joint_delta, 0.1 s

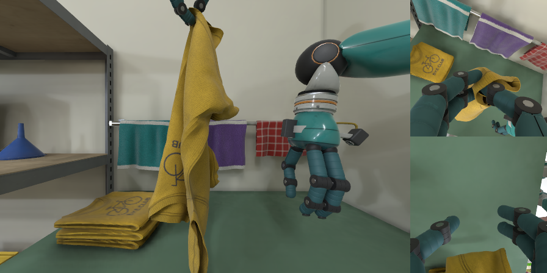R joints 88 65 -69 107 100 -84 -115, 441 -168 1003, 0 13 -99, -100 7 1, 46, tips 0 -32 145, 12 31 147, -12 31 147. L joints 154 50 -99 92 -71 78 1, 464 27 1342, 64 0 -77, 26 -94 22, 0, tips 0 8 146, 12 -4 148, -12 -3 147. Torso joints 483. Base. Head 0 0. Camera 198 0 1111, 100 0 -1, 0 -100 0

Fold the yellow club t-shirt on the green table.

R500500500500500500500501t500500500i500500500m500500500 Lt500475486i500521489m500520490 B500500500 E500499
